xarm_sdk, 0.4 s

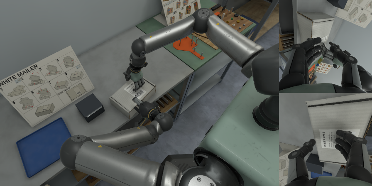R 620 -78 113, 20 2 -98, -98 -3 -20, 55, tips 0 -37 145, 23 37 147, 0 35 147, -23 36 147. L 485 22 162, 83 -19 -53, 56 18 81, 24, tips 0 21 145, 23 -20 147, 0 -20 147, -23 -20 147. Base. Camera 146 351 961, 39 -40 -83, -73 -68 -2
right.set_servo_cartesian([620.5, -78.0, 113.1, -168.3, 0.5, -87.9])
right.set_gripper_position(373)
right.move_thumb(0.0, -37.5, 145.2)
right.move_index(23.0, 37.2, 146.6)
right.move_middle(0.0, 35.5, 146.6)
right.move_ring(-23.0, 35.6, 146.8)
left.set_servo_cartesian([484.9, 21.7, 161.7, 123.1, 14.9, 86.8])
left.set_gripper_position(160)
left.move_thumb(0.0, 21.5, 145.2)
left.move_index(23.0, -19.8, 146.6)
left.move_middle(0.0, -19.9, 146.5)
left.move_ring(-23.0, -20.2, 146.9)
base.move(0.0, 0.0, 0.0)

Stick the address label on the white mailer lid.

right.set_servo_cartesian([619.5, -75.9, 99.4, -168.5, 0.5, -87.7])
right.set_gripper_position(379)
right.move_thumb(0.0, -37.7, 145.2)
right.move_index(23.0, 36.4, 146.5)
right.move_middle(0.0, 35.8, 146.4)
right.move_ring(-23.0, 35.5, 147.1)
left.set_servo_cartesian([479.4, 54.3, 170.6, 127.3, 18.4, 88.6])
left.set_gripper_position(162)
left.move_thumb(0.0, 21.0, 145.4)
left.move_index(23.0, -19.4, 147.1)
left.move_middle(0.0, -19.8, 146.6)
left.move_ring(-23.0, -20.1, 146.9)
base.move(-0.1, 0.0, 0.0)
